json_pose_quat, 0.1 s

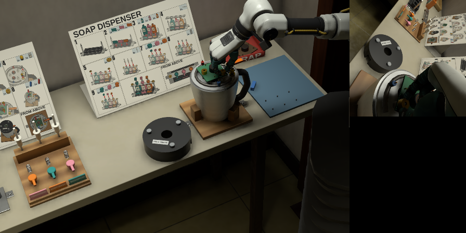R 413 -346 1002, 8 -15 -99, 87 49 0, 3, tips 12 33 124, 16 59 125, 6 44 65, -10 41 58, -22 41 53. Base. Camera 202 1001 2150, 19 -69 -70, -98 -20 -7
{"arm": {"position": [0.413, -0.346, 1.002], "rotation": [0.072, 0.505, 0.859, -0.045], "gripper": 0.003, "thumb": [0.012, 0.033, 0.124], "index": [0.016, 0.059, 0.125], "middle": [0.006, 0.044, 0.065], "ring": [-0.010, 0.041, 0.058], "little": [-0.022, 0.041, 0.053]}, "base": [0.000, 0.000, 0.000]}

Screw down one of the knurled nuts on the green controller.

{"arm": {"position": [0.413, -0.345, 1.002], "rotation": [0.063, 0.653, 0.752, -0.057], "gripper": 0.000, "thumb": [0.017, 0.044, 0.121], "index": [0.017, 0.050, 0.123], "middle": [0.006, 0.044, 0.063], "ring": [-0.010, 0.041, 0.057], "little": [-0.021, 0.041, 0.051]}}
